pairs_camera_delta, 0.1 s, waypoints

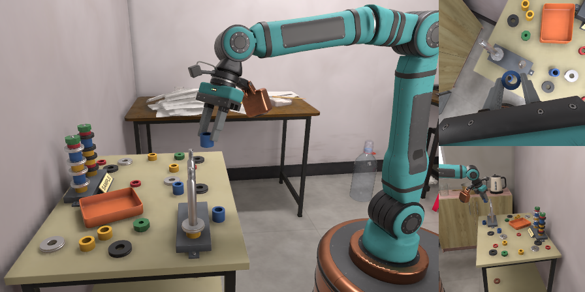R -27 -29 812, -28 96 6, -70 -25 66, 33. Camera 489, -1 -94 -35

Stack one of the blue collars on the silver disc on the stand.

position x=-23 y=+3 z=-82 rotation rx=-0.5 ry=-0.1 rz=+0.1 grip=-10
